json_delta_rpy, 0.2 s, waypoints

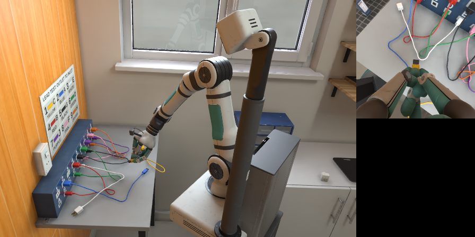R 504 58 122, 21 56 -80, 36 -81 -47, 15, tips 0 24 107, -23 9 81, 8 11 144, 4 -8 129, -11 -8 144. Base. Camera -285 824 944, 51 -71 -48, -80 -60 5

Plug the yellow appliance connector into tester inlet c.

{"arm": {"position": {"x": 0.8, "y": -0.2, "z": -0.6}, "rotation": {"roll": -0.1, "pitch": 0.3, "yaw": 0.1}, "grip": 0.11, "thumb": {"thumb_x": 0.0, "thumb_y": 4.3, "thumb_z": -8.1}, "index": {"index_x": 3.1, "index_y": -2.3, "index_z": 12.2}, "middle": {"middle_x": -15.7, "middle_y": -14.1, "middle_z": -14.1}, "ring": {"ring_x": 4.2, "ring_y": -4.1, "ring_z": -6.3}, "little": {"little_x": 17.3, "little_y": 12.2, "little_z": -13.9}}, "base": {"forward": 0.2, "left": 0.2, "turn_left": 0.0}}
